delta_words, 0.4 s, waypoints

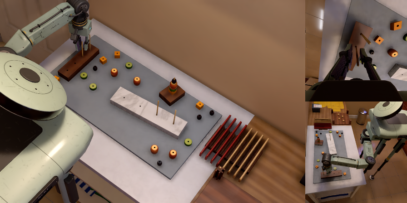R -220 1541 1340, 0 100 0, 96 0 -26, 21. Base. Camera 1649, 5 82 56, 100 -6 0

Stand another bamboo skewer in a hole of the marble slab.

R down 11 near 1 tipaway 0 B500500500
